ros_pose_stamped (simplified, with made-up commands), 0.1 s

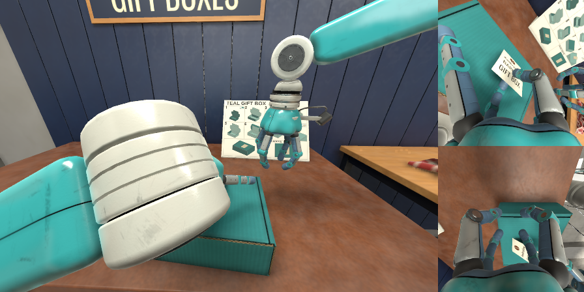R 491 -136 163, 2 1 -100, -61 79 -1, 45, tips 0 -29 123, 29 0 123, 0 30 123, -29 0 123. L 419 30 155, 81 -3 -58, 58 -1 81, 13, tips 0 12 123, 95 0 110, 0 -14 123, -94 0 111. Base. Head 0 22. Camera 169 0 330, 93 0 -37, 0 -100 0
right_pose: {position: {x: 0.4911, y: -0.1358, z: 0.1631}, orientation: {x: -0.324, y: 0.946, z: 0.000, w: 0.010}}
right_gripper: {position: 0.0452}
right_thumb: {thumb_x: 0.0000, thumb_y: -0.0290, thumb_z: 0.1230}
right_index: {index_x: 0.0290, index_y: 0.0000, index_z: 0.1232}
right_middle: {middle_x: 0.0000, middle_y: 0.0296, middle_z: 0.1233}
right_ring: {ring_x: -0.0293, ring_y: 0.0000, ring_z: 0.1233}
left_pose: {position: {x: 0.4195, y: 0.0300, z: 0.1545}, orientation: {x: 0.637, y: 0.622, z: 0.316, w: 0.329}}
left_gripper: {position: 0.0126}
left_thumb: {thumb_x: 0.0000, thumb_y: 0.0125, thumb_z: 0.1227}
left_index: {index_x: 0.0950, index_y: 0.0000, index_z: 0.1097}
left_middle: {middle_x: 0.0000, middle_y: -0.0135, middle_z: 0.1234}
left_ring: {ring_x: -0.0939, ring_y: 0.0000, ring_z: 0.1106}
base: {forward: 0.0000, left: 0.0000, turn_left: 0.000}
head: {pan: 0.001, tilt: 0.383}

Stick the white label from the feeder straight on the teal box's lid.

right_pose: {position: {x: 0.4911, y: -0.1357, z: 0.1631}, orientation: {x: -0.324, y: 0.946, z: 0.000, w: 0.010}}
right_gripper: {position: 0.0454}
right_thumb: {thumb_x: 0.0000, thumb_y: -0.0291, thumb_z: 0.1230}
right_index: {index_x: 0.0291, index_y: 0.0000, index_z: 0.1231}
right_middle: {middle_x: 0.0000, middle_y: 0.0300, middle_z: 0.1235}
right_ring: {ring_x: -0.0298, ring_y: 0.0000, ring_z: 0.1226}
left_pose: {position: {x: 0.4163, y: 0.0300, z: 0.1512}, orientation: {x: 0.637, y: 0.622, z: 0.315, w: 0.329}}
left_gripper: {position: 0.0133}
left_thumb: {thumb_x: 0.0000, thumb_y: 0.0123, thumb_z: 0.1227}
left_index: {index_x: 0.0968, index_y: 0.0000, index_z: 0.1079}
left_middle: {middle_x: 0.0000, middle_y: -0.0138, middle_z: 0.1226}
left_ring: {ring_x: -0.0967, ring_y: 0.0000, ring_z: 0.1080}
